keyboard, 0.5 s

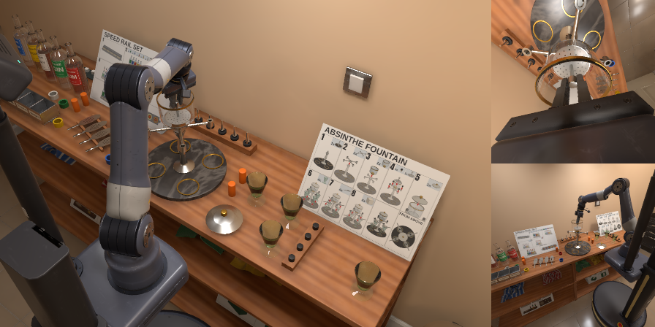R -228 972 1257, -16 97 21, -78 1 -63, 17. Base. Camera 1290, 0 71 71, 100 0 0

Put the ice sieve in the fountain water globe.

> a1 f5 z25
